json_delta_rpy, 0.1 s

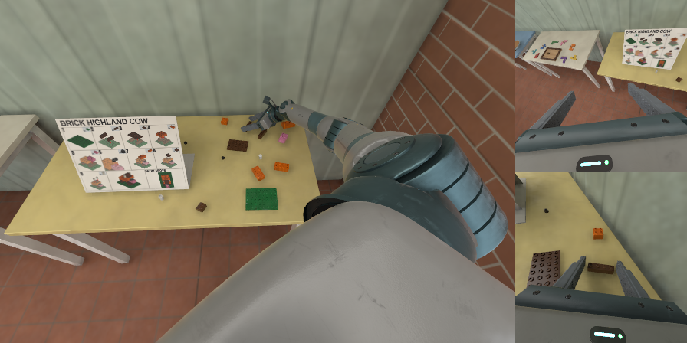R 736 -571 30, 74 27 -62, 34 -94 0, 74. L 463 397 594, 68 -3 -73, -24 -95 -18, 128. Base. Head -43 55. Camera 107 -49 779, 42 -39 -82, -68 -73 0

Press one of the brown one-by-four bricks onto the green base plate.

{"left": {"position": {"x": 0.0, "y": 0.3, "z": -0.1}}}
